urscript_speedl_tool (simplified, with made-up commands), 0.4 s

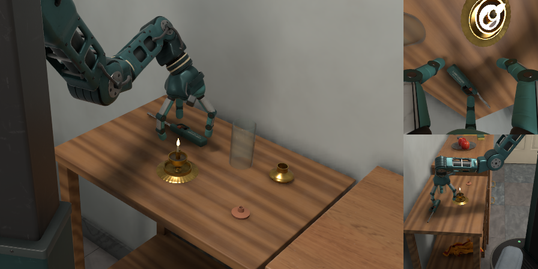R -10 751 1283, 1 100 1, -94 0 33, 111, tips 0 -64 152, 55 32 152, -55 32 152. Base. Camera 812, 2 52 86, 100 -5 0

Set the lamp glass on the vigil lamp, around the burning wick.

speedl(in_tool([0.002, -0.059, -0.161, -0.01, 0.02, 0.00]), a=5)
rq_move(113)
set_thumb([0.000, 0.021, 0.000])
set_index([-0.020, -0.012, 0.000])
set_middle([0.018, -0.012, 0.000])
set_base([0.000, 0.000, 0.000])
